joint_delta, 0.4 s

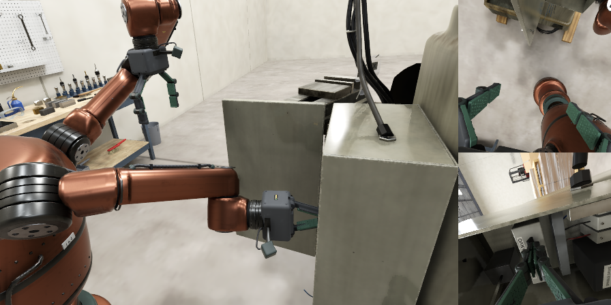R joints 121 0 -117 45 -151 46 29, 895 222 1046, 98 20 0, 0 0 -100, 0. L joints 160 99 -113 104 -55 115 -143, 371 352 1202, 0 0 -100, 0 -100 0, 138. Torso joints 276. Camera 860 -261 1431, -38 81 -44, 92 38 -9

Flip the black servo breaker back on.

R604561489809505681617555
